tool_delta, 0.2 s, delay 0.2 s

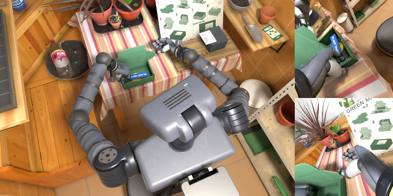R 39 993 783, -89 46 4, 5 0 100, 33, tips 14 23 124, 21 72 125, 4 72 125, -13 73 122, -28 74 109. L -143 1096 635, -17 98 -4, -94 -18 -29, 3, tips 16 -34 124, 22 -53 123, 5 -52 121, -10 -43 56, -22 -42 51. Base. Camera 1880, 0 90 43, 100 0 0

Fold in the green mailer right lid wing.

R501483507500500500509t502494501i500502500m500502500r500502500l500502500 L500498517499502500497t502470487i499509496m500506498r500500500l500500500
